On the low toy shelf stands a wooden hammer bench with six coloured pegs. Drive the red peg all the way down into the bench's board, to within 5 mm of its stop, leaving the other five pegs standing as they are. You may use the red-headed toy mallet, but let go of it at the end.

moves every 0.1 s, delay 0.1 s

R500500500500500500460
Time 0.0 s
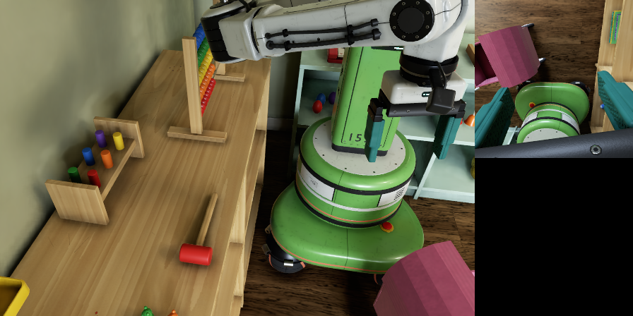C542 R565605363505600491400504497094e499577412

R493501502500500500460e497493515
R481503506500500500460e495479538
R465504511499502501500e497467563
R453506514497506503460e505466577
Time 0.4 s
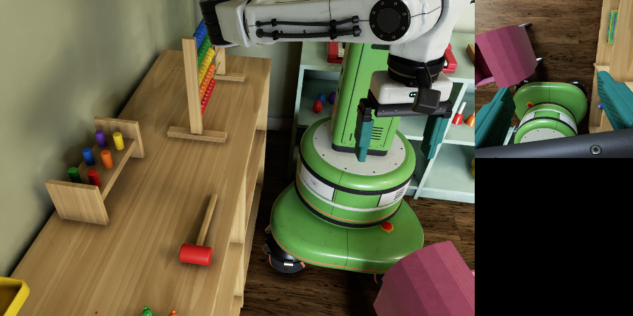C542 R560606365504600491400504497088e498573419

R447508515494511505460e516480580
R445508515492514506460
R444508515492516507460
R443508515492517508460
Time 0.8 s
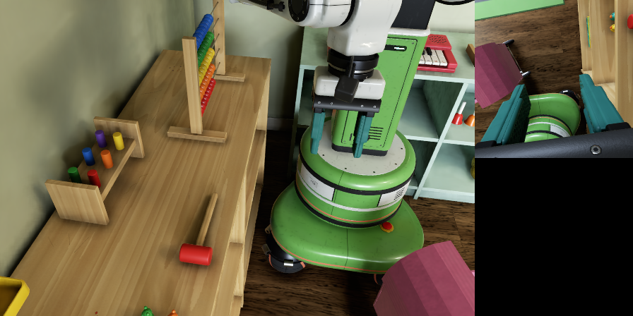C542 R537609371495598483401498514052e503564451

R444508515492516508460
R444508515491516507461
R444508514491517508500
R444509514492517508500
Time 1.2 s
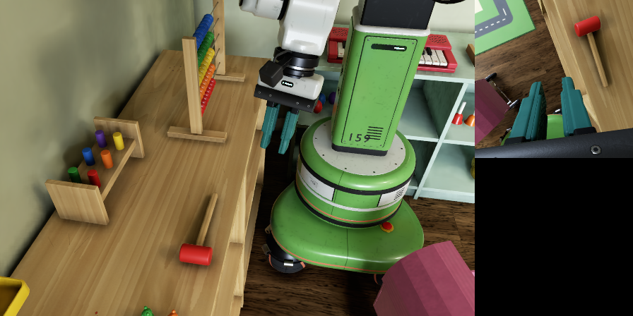C542 R513613377480594474408491538016e517569472

R444509515492517508500
R444509515491517508500
R444509515491516508500e519520507
R444510514492516508500e515522503
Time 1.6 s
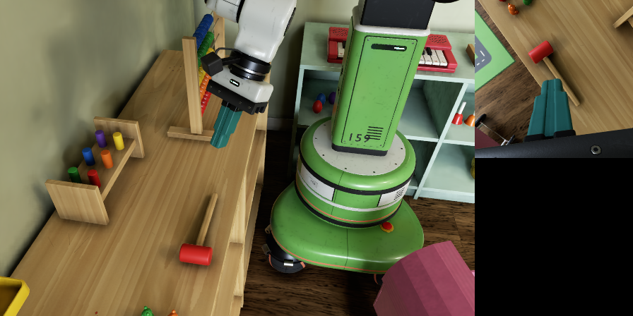C542 R489617383463588470421488560000e527575481

R444510514492517508500
R444511514491517508500
R444512514491517508500
R445513514491517508500
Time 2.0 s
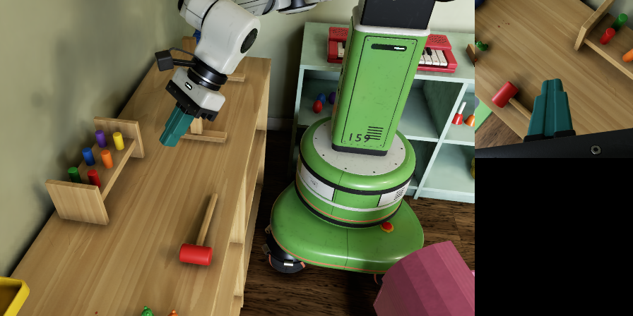C542 R465622390446579470439488579000e533584481

R446513513491517508500
R446515512491516508500
R449517510492516507500
R453518508492515507500
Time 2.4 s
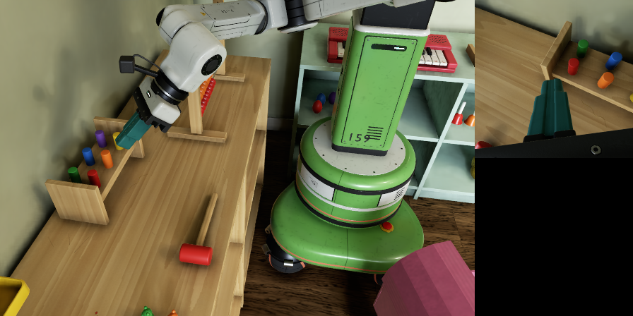C542 R442628396432569476461494592000e534593476

R463518505493512506500
R475517501495509505500
R486512499497506503500
R495505497
